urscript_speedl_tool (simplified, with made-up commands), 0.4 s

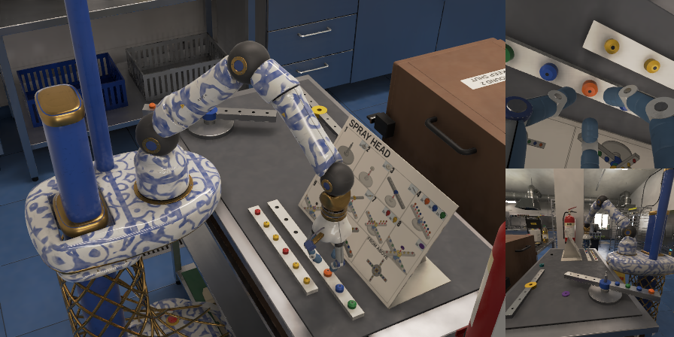R 184 1133 1104, 0 100 0, -34 0 94, 32, tips 0 -24 147, 21 12 146, -21 12 147. Base. Camera 1206, 0 61 79, 100 0 0

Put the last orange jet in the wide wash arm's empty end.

speedl(in_tool([0.001, -0.001, 0.011, 0.00, 0.00, 0.00]), a=5)
rq_move(196)
set_thumb([0.000, 0.000, 0.000])
set_index([0.000, 0.000, 0.000])
set_middle([0.000, 0.000, 0.000])
set_base([0.000, 0.000, 0.000])
